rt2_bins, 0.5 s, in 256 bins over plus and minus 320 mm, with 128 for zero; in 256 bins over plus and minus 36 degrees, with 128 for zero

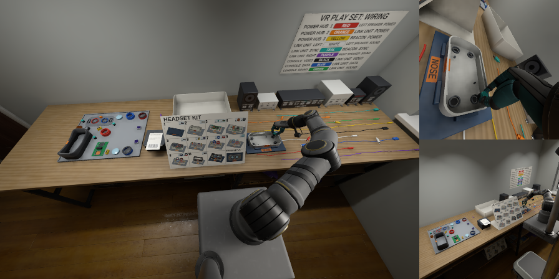R 512 -292 840, 1 0 -100, 67 74 1, 4, tips 13 27 104, 13 50 106, 5 38 53. Base. Head -5 55. Camera 12 151 1538, 57 -5 -82, -9 -100 0

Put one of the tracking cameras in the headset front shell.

0 128 128 128 128 128 128 255 128 128 128 128 128 128 128 128 128 128 128 128 128 128
